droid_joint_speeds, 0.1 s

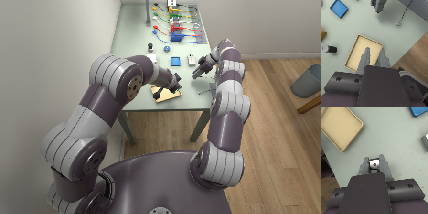R joints 27 71 14 29 -150 -78 81, 594 -335 65, 9 51 -86, 89 -42 -16, 25. L joints -41 31 26 83 31 3 -60, 489 -186 131, 44 -41 -80, -87 -41 -27, 24. Torso joints 600. Camera 10 -15 740, 51 -9 -86, -19 -98 0

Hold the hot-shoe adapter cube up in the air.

[0.08, -0.03, -0.03, 0.14, 0.20, -0.03, 0.76, 0.85, 0.04, 0.38, -0.49, -0.12, 0.15, 0.42, 0.92, 0.75, 0.000]
